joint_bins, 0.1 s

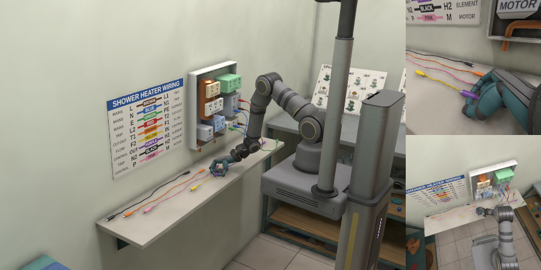R joints 9 57 -5 111 -70 -53 73, 473 66 -1, -9 68 -73, 99 12 0, 6, tips 15 23 91, 15 46 92, 5 37 63. Torso joints 589. Base. Camera -510 1363 835, 59 -72 -37, -77 -63 1

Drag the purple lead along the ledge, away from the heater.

128 128 128 128 128 128 128 11 128 128 128 128 127 128 128 128 128 128 128 128 128
